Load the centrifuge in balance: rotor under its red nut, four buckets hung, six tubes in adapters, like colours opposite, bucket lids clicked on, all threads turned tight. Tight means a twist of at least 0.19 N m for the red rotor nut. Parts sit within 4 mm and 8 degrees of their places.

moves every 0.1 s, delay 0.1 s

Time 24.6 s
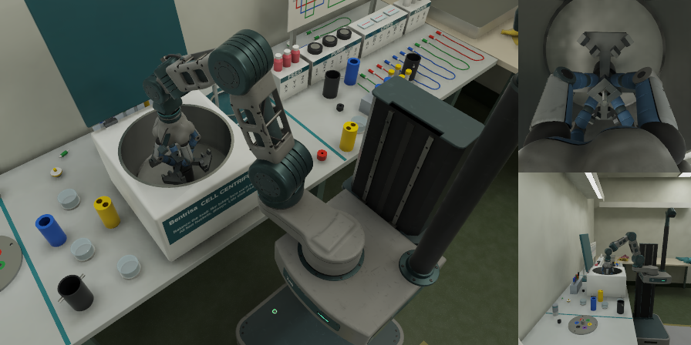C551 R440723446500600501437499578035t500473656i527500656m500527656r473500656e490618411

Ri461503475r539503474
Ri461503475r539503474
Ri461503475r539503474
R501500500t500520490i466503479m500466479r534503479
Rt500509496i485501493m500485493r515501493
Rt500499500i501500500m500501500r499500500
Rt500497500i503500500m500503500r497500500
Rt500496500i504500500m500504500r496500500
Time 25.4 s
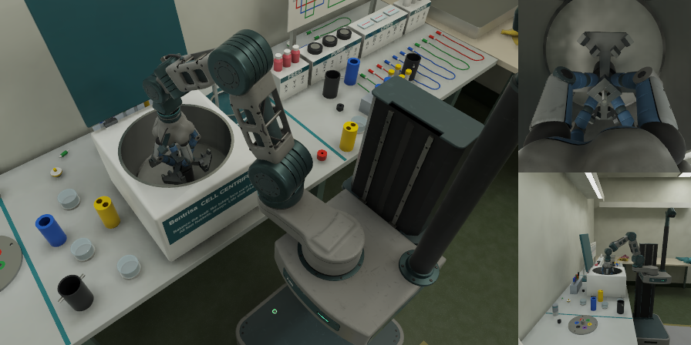C551 R440723446500600502437499577037t500472656i528500657m500528657r472500656e490618411

Rt500494500i506500500m500506500r494500500
Rt500495501i507500501m500506501r494500501
R500500499i505500501
Rt500498501
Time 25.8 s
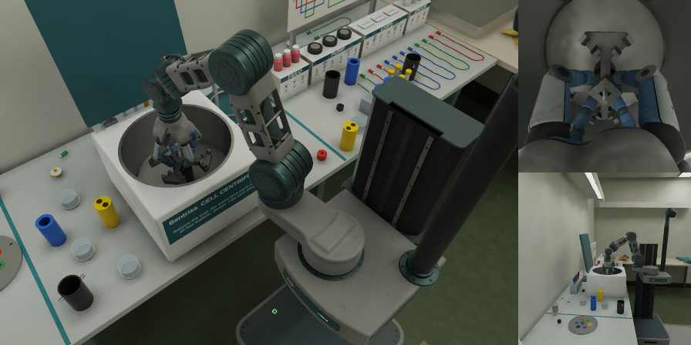C551 R441723446500600502437499578049t500466656i534500657m500534657r466500657e490618411

hold
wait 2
R500501500
hold
hold
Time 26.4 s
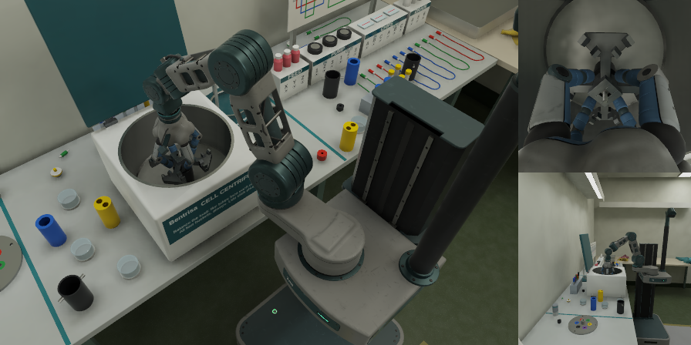C551 R441723446500600502437499578053t500464657i537500658m500536658r464500657e490618410

hold
R500486500499500500500
R500471500498500500500
R502461500
R505460502t500497500i503500500m500504500r496500500
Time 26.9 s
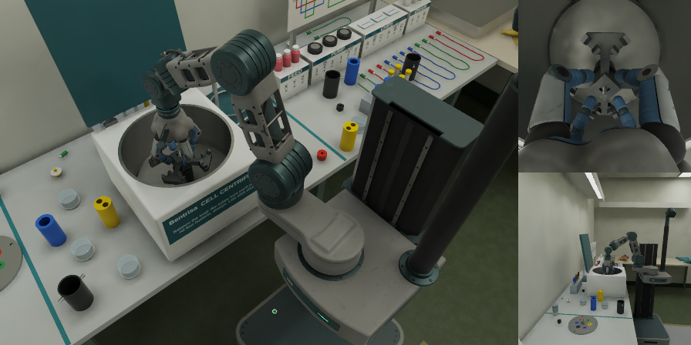C551 R441717446500600500437500578053t500464657i537500658m500536658r464500657e492617409

R517465505500499500500
R530473510500497500500m500503500r497500500
R542479514500496500500
R548483515500495499500
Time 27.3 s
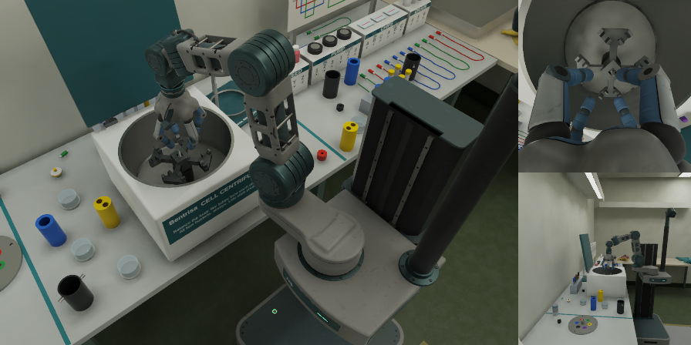C551 R448702448499600500435499576059t500461657i539500658m500539658r461500657e502614405

R551488515499495499500
R552492516499495499500e533499497
R553495517500494499500e531500498
R553497516500494499500
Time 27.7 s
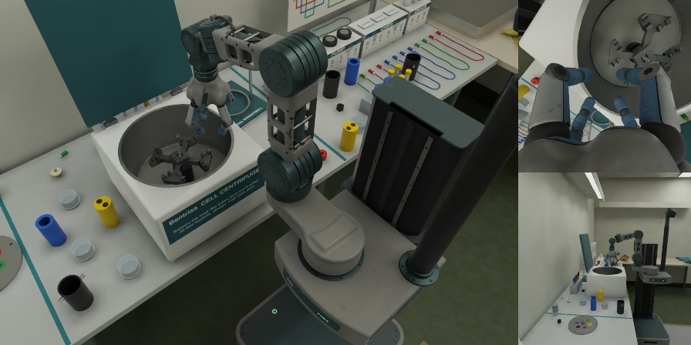C551 R469697455499600500430500571060t500461657i539500658m500540658r461500657e516613403

R552500516500495500500
R552503517500495500500
R552507517500495499500
R551511515500495499500
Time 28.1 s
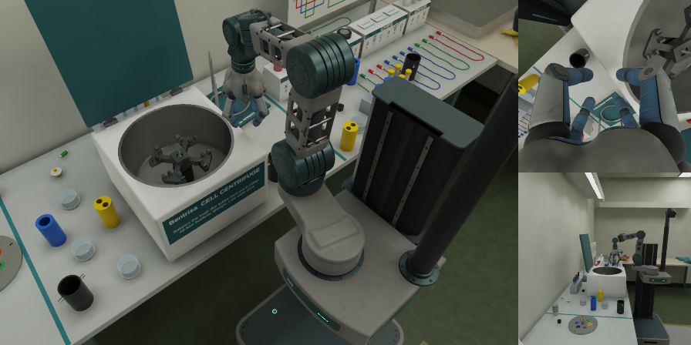C551 R491697462499600500424499565060t500461657i539500658m500540658r461500657e527614401

R549517515500495499500
R547523515500495499500
R543530514500496500500
R540535512500496500500
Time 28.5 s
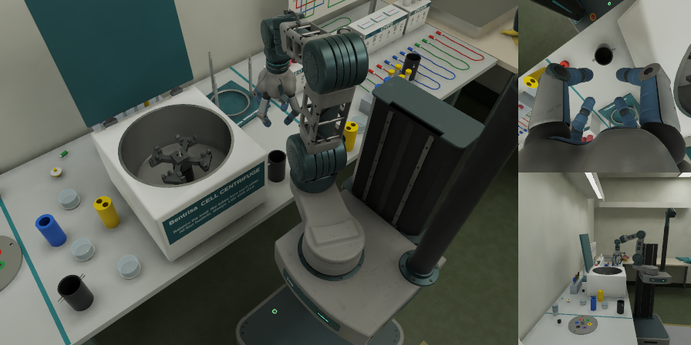C551 R512704469500600500419500559060t500461657i539500658m500540658r461500657e533613404

R538538511501496499500
R535540511501497499500e513501529
R534541511501497500500
R534542511501497500500
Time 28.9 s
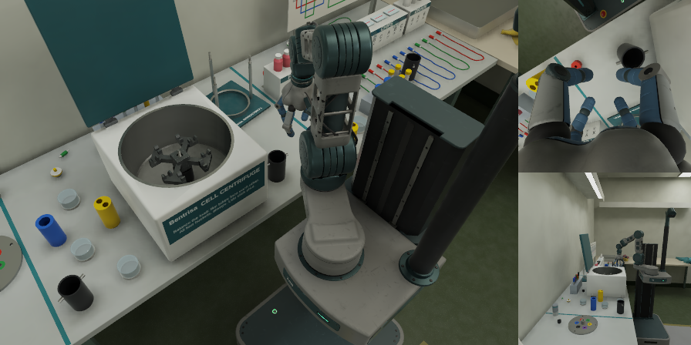C551 R528720474500600500416500554060t500461657i539500658m500540658r460500657e538613415

R533542510501497500500e506508539
R531542510500497499500e504512541
R529540509500497499500e506515539
R525537508501497500500e507517535
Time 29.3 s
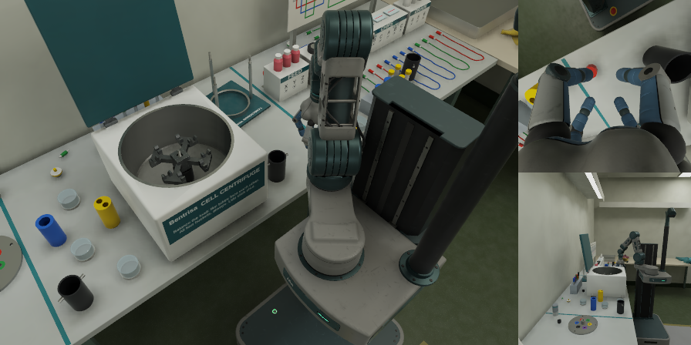C551 R543738478500600499414500550060t500461657i539500658m500540658r460500657e542617432

R515531505e504515528
R504524502e502512520
R499513501
hold
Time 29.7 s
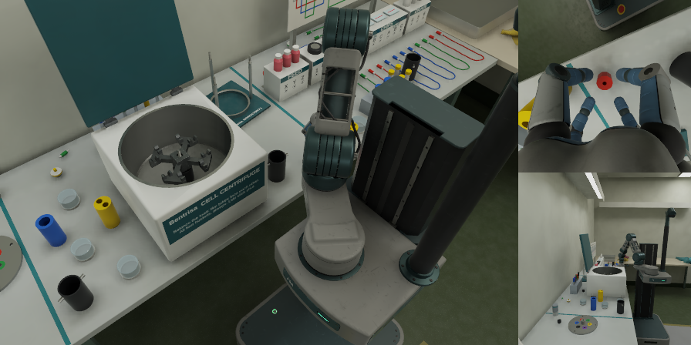C551 R550751480499600500412499548060t500461657i539500658m500540658r460500657e544624445

R500500500
hold
hold
hold
hold
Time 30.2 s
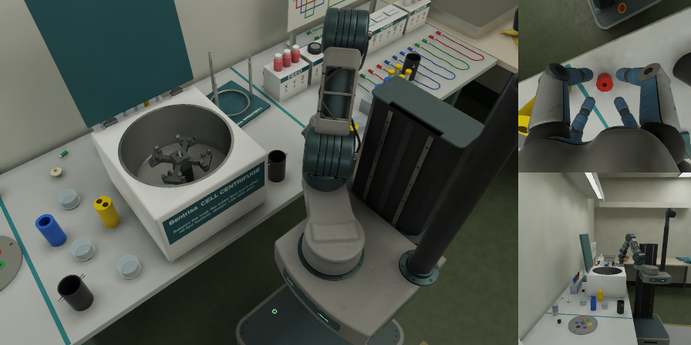C551 R550752480500600500412500548060t500461657i539500658m500540658r460500657e544624446

R500501500t500505500i495500500m500495500r505500500
R500504500
R500505500t500505500i495500500m500495500r505500500
R500505500t500504500i495500500m500495500r505500500
R500505500t500505499i492500498m500492498r508500498
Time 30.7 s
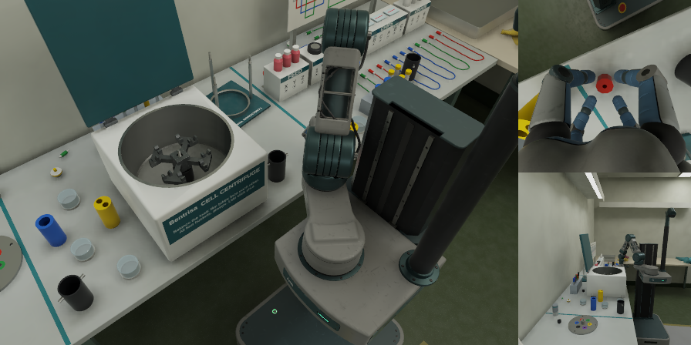C551 R550754480500600500412500548049t500466657i535500658m500535658r465500657e545625447

R500505500t500502500i498500500m500497500r502500500
R500505500t500506498i491500497m500491497r509500497
R500505500t500499501i502500501m500502501r499500501
R500505500i502500501r498500501
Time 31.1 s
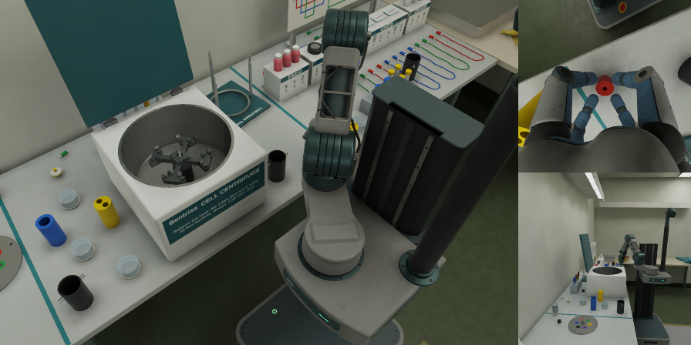C551 R550756481500600500412500548037t500471656i528500656m500528656r472500656e545626448

R500505499t500497501
R500505499
R500505500
R500504500t500505500i495500500m500495500r505500500
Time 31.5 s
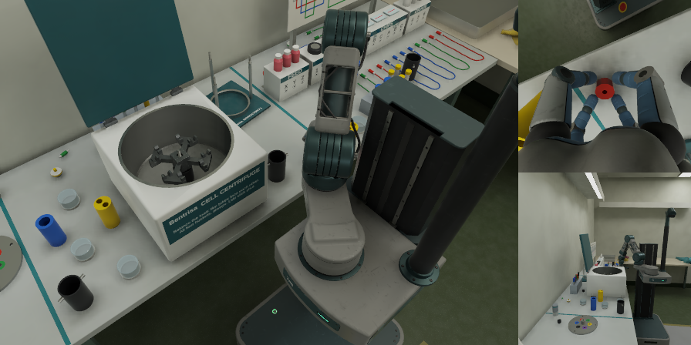C551 R550759480500600500412500548044t500469657i531500657m500531658r469500657e545628451

hold
Rt500505500i495500500m500494500r505500500
Rt500505500i495500500m500495500r505500500
Rt500503500i498500500m500497500r502500500
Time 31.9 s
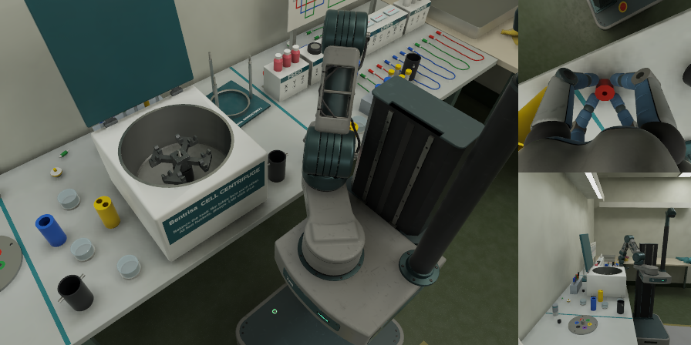C551 R550759480500600500412500548033t500474657i526500658m500526658r474500657e545628451

Rt500505497i491500496m500491496r509500496
Rt500512494i480500490m500480490r519500490
Rt500518491i472500485m500472484r527500485
Rt500517491i472500484m500472484r527500485
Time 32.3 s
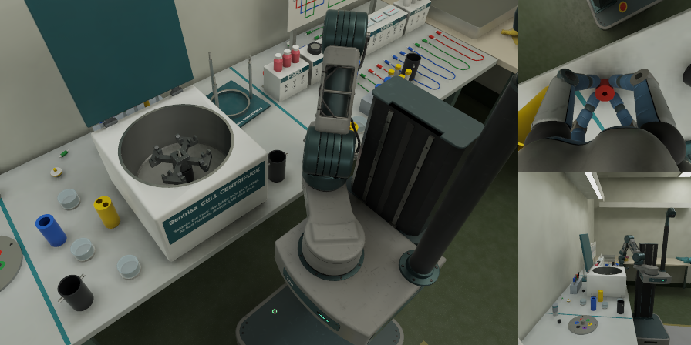C551 R550759480500600500412500548027t500477656i523500657m500523657r477500656e545628451

hold
hold
R499487500
R497473500500499499500
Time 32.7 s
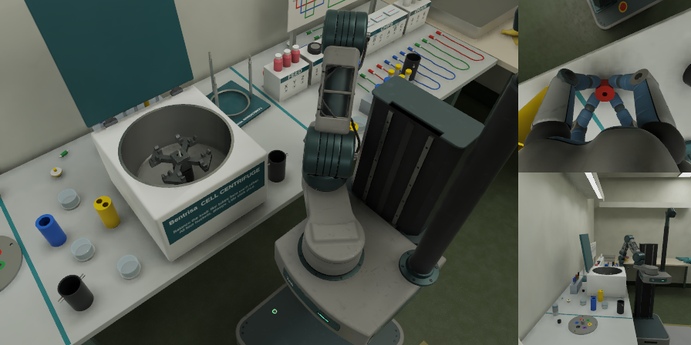C551 R550759480500600500412500548027t500477656i523500656m500523657r477500656e545628451

R489463496500494499500
R480459493500488500500
R473456492499483500500
R469455491499481500500
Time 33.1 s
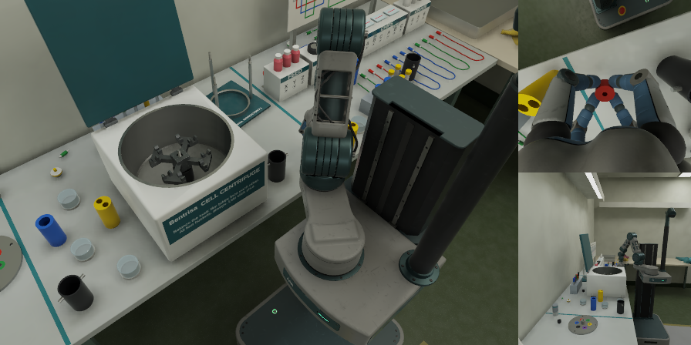C551 R544743479500600501407500537027t500477656i523500656m500523657r477500656e540620438

R467454490499480500500
R468454490500480501500
R468454490500480501500
R468455490499480500500
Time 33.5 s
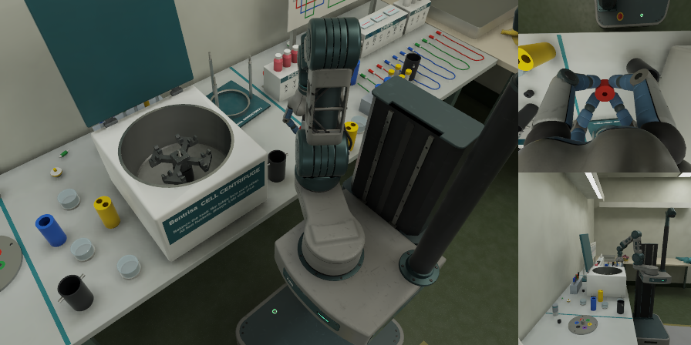C551 R531723474500600501400500510027t500477656i523500656m500523657r477500656e534614419

R467459491499480500500
R467463491499480500500e500500479
R468468490499480500500
R468473490499480500500
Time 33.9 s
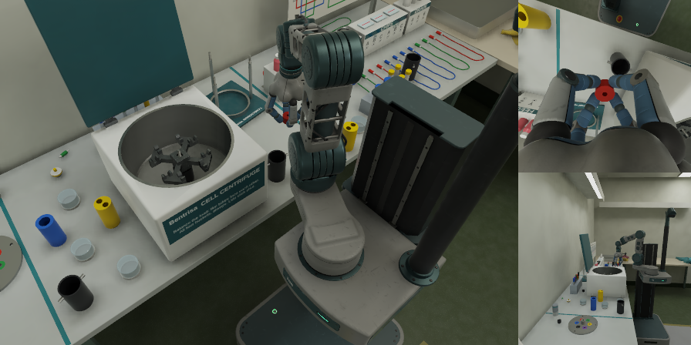C551 R516705470500600501403501477027t500477656i523500656m500523657r477500656e532613404

R467479491499480500500
R468483491499480501500
R469487490500480501500
R469490490500481500500
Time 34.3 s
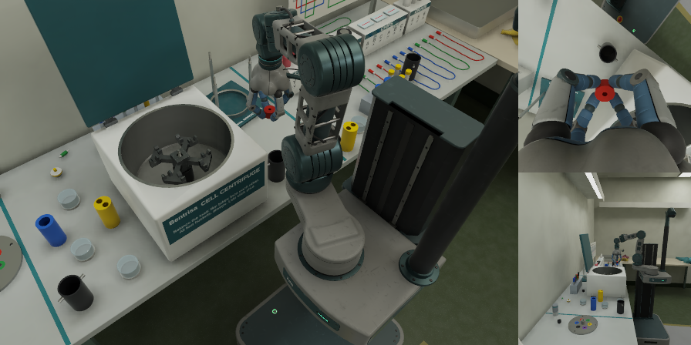C551 R504697466500600500412500453027t500477656i523500656m500523657r477500656e531613402

R468493490500481500500
R468495491500481500500
R469496491500481500500
R469497490499481501500
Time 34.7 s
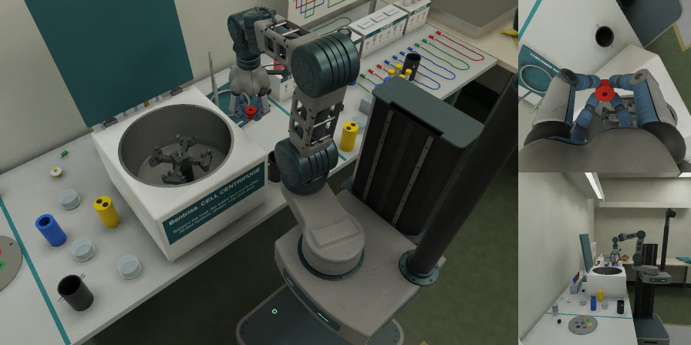C551 R490695462501600501428501430027t500477656i523500656m500523657r477500656e528613402

R468498490499480501500
R469499490500480500500
R469500490500481500500
R468502490500481501500
